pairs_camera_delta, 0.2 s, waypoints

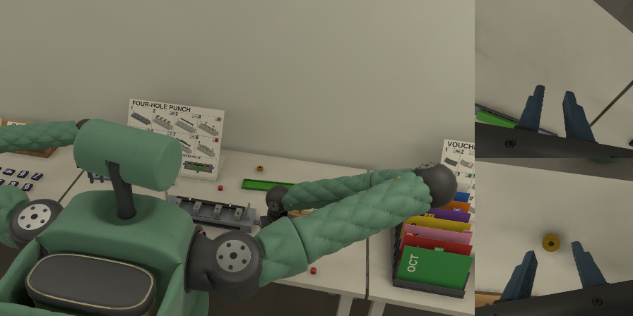R 131 301 1702, -2 81 59, -99 6 -11, 46. L -517 78 1798, -1 81 59, -99 7 -11, 26. Base. Camera 1296, 2 -81 -59

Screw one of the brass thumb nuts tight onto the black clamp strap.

R: position x=+1 y=+10 z=+8 rotation rx=-0.1 ry=-0.4 rz=-0.3 | L: position x=+0 y=+0 z=+0 | base forward=+0 left=+0 turn_left=+0.0
